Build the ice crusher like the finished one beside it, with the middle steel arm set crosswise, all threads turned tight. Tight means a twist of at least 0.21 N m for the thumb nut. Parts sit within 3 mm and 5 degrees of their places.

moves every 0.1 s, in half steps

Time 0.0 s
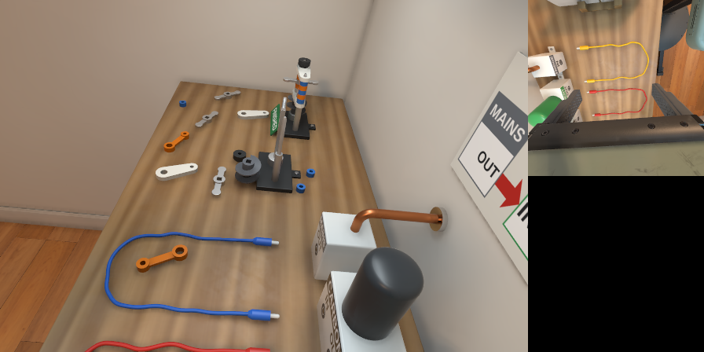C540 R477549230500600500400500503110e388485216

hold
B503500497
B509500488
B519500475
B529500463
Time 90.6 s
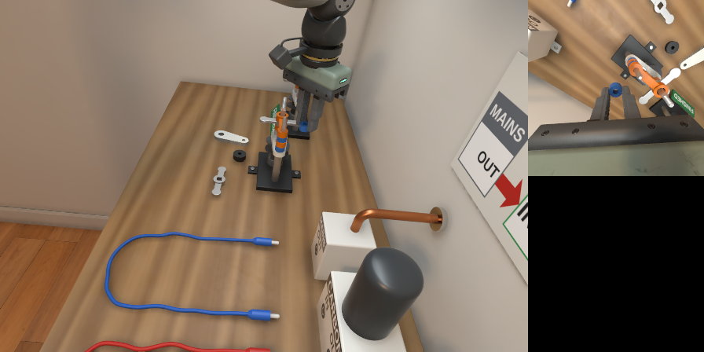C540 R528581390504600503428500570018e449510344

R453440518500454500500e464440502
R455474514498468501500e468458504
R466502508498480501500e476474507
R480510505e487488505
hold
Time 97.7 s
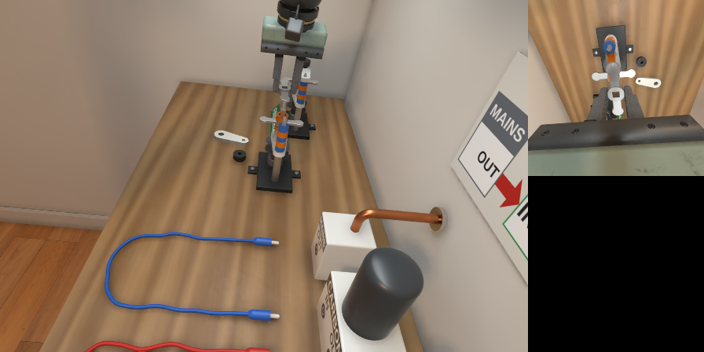C540 R518574407500600510400500504024e446509346

R510504506
R501500502
hold
hold
R500504500
R500512500
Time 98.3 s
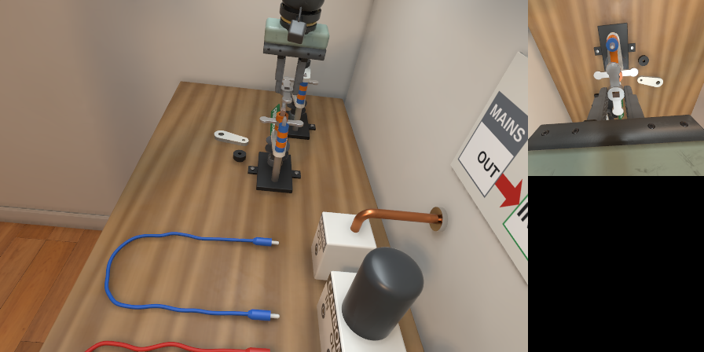C540 R519575407500599510400500504024e447511346

R498518501
R498520501
R500522500
R500524500
R500524500
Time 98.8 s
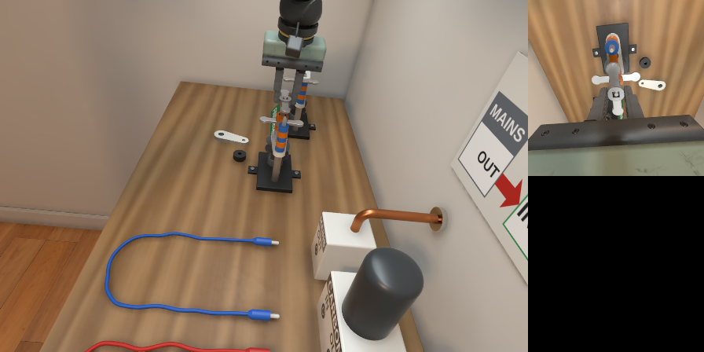C540 R519581407500600510400500504024e447512346

R500526500
R500526500
R500522500
R500512500
R500504500
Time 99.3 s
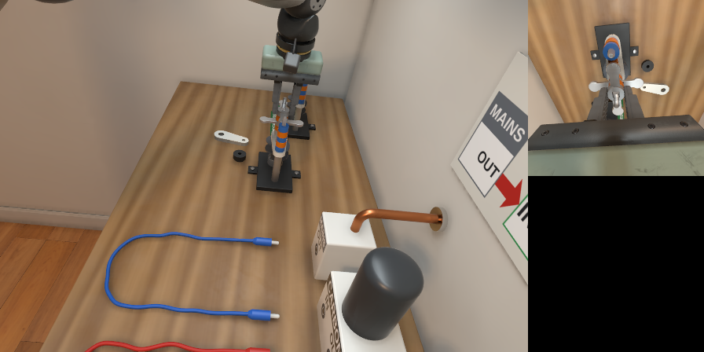C540 R519587407500599510400500504024e448514347

hold
hold
R500502500500500500511
hold
hold
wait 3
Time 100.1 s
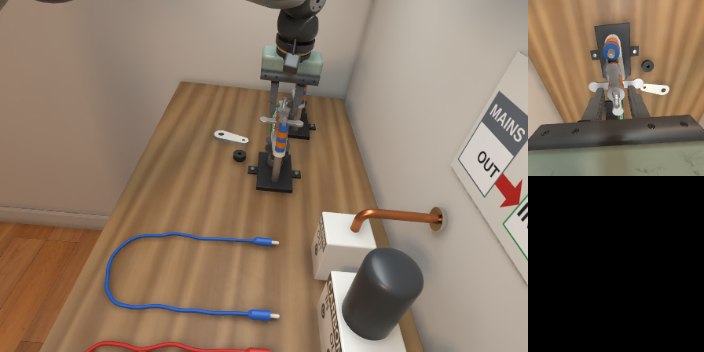C540 R519587407500599510400500504035e448514347

R500476500
R498448501500498500500
R497420502500494500500
R490412510500486500500
R462454531498470501500
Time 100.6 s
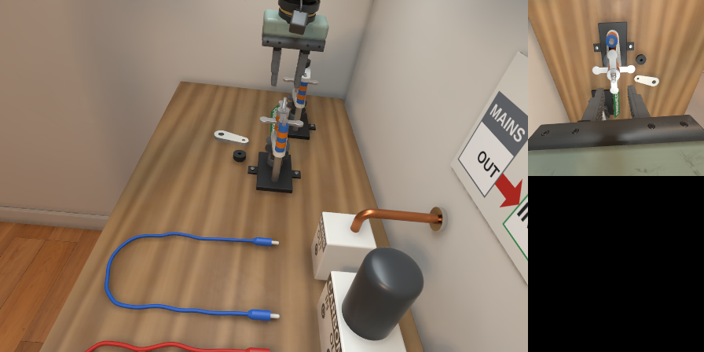C540 R517570409500599510400500495035e447511346

R436510553496452500516
R430552559495440499500
R436572553495436499500
R443582546495432499500
R447584544496432498500
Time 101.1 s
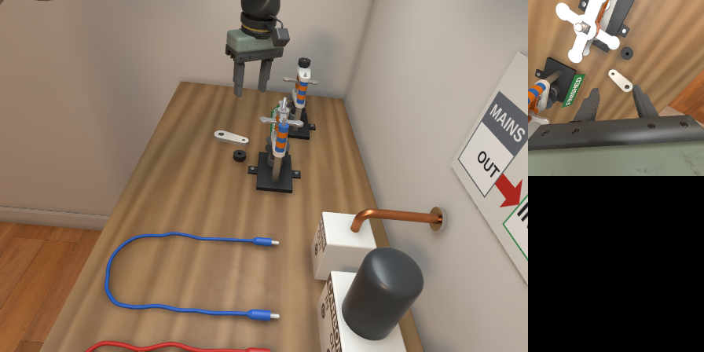C540 R499587423497600504420499440051e441516354

R451588539496432498500
R454594536495434496500
R462596531497442495500
R471590526500450496500
R484572516501464497500
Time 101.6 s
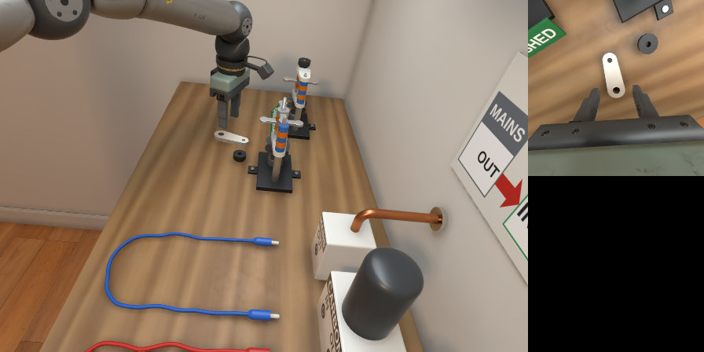C540 R488612432499600499463499407051e437529361

R492552507500478500500
R497526502500490500500
R500510500
hold
hold
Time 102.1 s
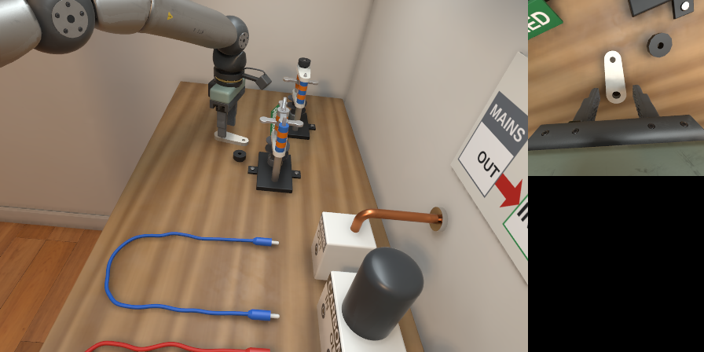C540 R488617432500600499470499405051e437534362

R501510502
R501520502502500499500
R500526500
R501522497
R502516499
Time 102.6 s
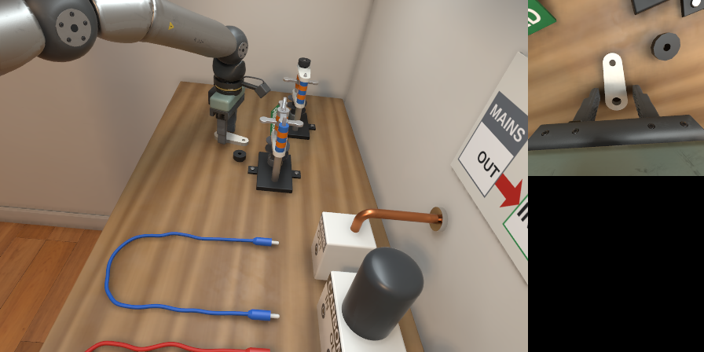C540 R488622432500600500470500405051e437536362

R501508502
hold
hold
R500502500500500500460
R500502500500500500460
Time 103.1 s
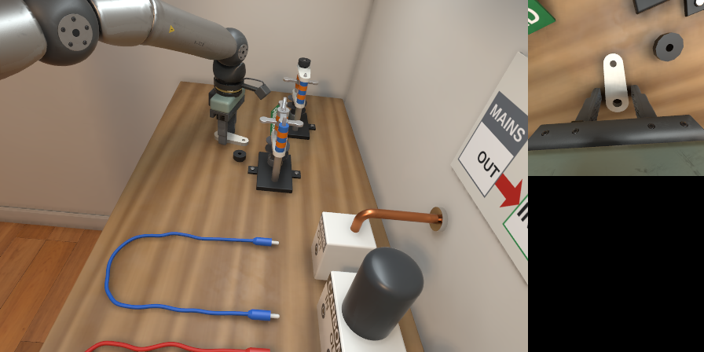C540 R488623433500600500470500405034e437538362

R500500500500500500460
R499500498500500500490
R500500500500500500490
R500500500500500500490
hold
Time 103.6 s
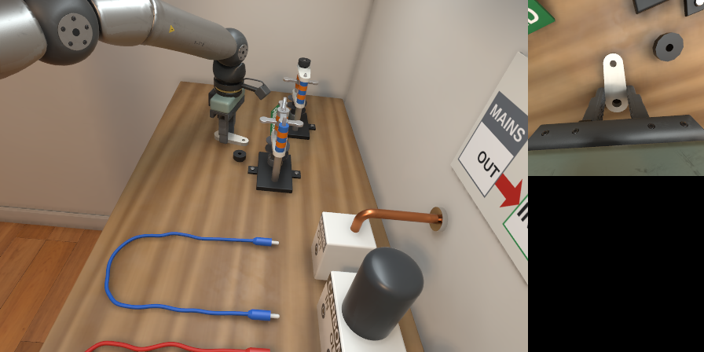C540 R488623432500600500470500405033e437537362

hold
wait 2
R500474500500506500500e491482505
R502444499500514500500
R504416495500528500500
R514402488498544501500
